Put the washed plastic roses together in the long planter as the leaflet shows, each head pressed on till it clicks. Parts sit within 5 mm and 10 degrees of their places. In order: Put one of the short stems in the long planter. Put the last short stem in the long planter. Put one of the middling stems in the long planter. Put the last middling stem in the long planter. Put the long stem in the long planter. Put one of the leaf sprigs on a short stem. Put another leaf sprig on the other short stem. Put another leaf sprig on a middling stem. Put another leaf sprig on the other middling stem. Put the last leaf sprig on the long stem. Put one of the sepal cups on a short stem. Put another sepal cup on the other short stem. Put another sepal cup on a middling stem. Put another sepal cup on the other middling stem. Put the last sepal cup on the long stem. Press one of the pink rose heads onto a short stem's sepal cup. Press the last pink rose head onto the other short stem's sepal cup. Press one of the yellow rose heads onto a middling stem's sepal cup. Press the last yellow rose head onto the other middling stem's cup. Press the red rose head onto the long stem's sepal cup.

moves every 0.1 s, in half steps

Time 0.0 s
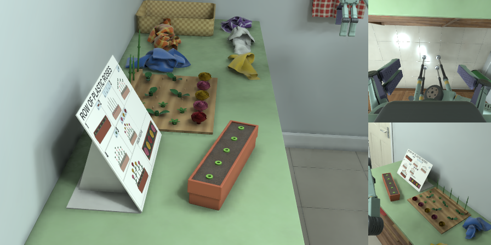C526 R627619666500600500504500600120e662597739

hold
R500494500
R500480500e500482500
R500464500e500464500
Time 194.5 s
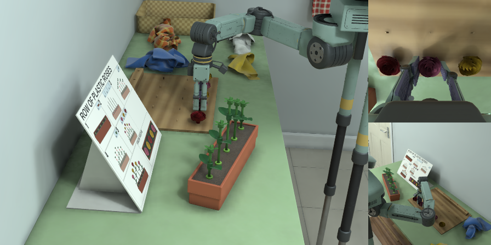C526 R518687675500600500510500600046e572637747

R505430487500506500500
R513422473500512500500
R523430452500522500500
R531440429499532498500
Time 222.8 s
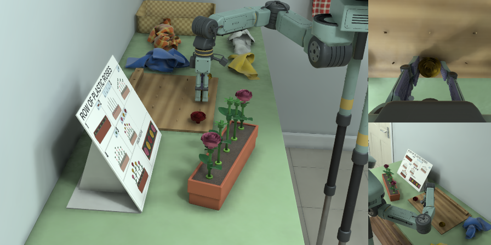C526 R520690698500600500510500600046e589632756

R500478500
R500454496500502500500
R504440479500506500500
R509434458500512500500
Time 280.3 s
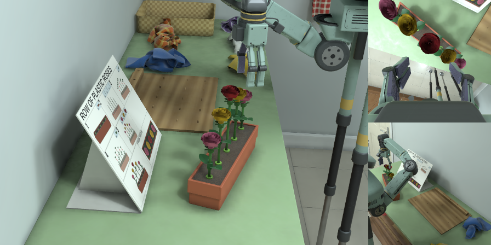C526 R545627582500600500474500596094e543593668

R527508508e489518505
R512504504e494510500
Re497504499
hold
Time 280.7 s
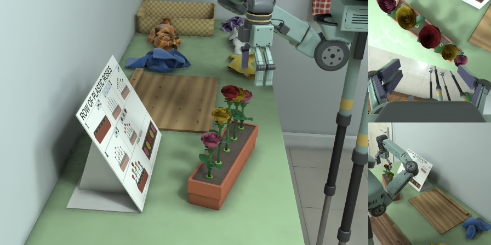C526 R548628583500600499474501596120e542595668

hold
hold
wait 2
R526500500
R553500498
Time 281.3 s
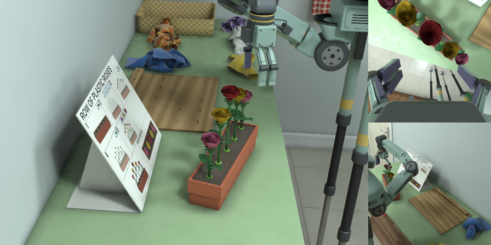C526 R552628582500600500474500596120e542595668

R568498496
R565498495
R550500497
R533500497
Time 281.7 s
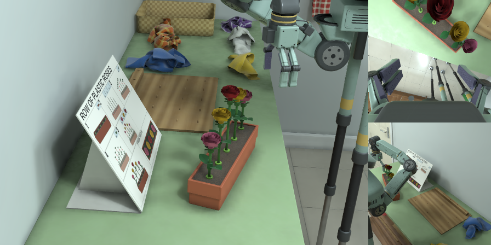C526 R564627582499600500474500596120e543592666

R517500499
hold
R500500500
hold
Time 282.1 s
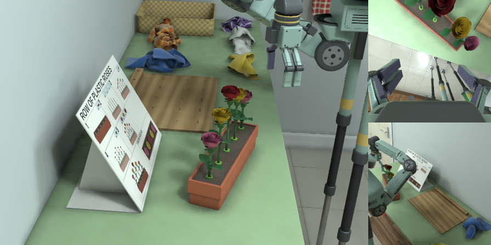C526 R565627581500600499474500596120e544592666

hold
hold
hold
hold
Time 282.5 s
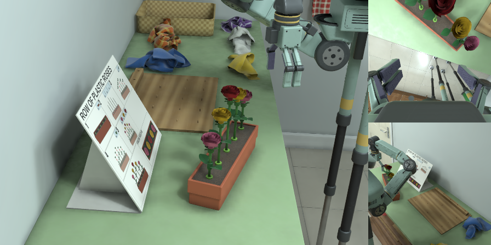C526 R565627581500600499474501596120e544592666

hold
hold
hold
hold
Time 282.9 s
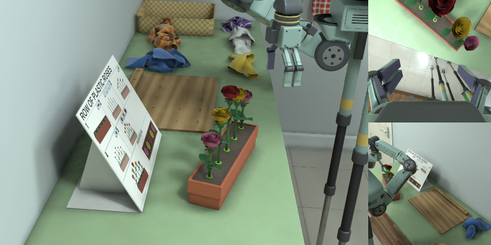C526 R565627581500600499474501596120e544592666

done
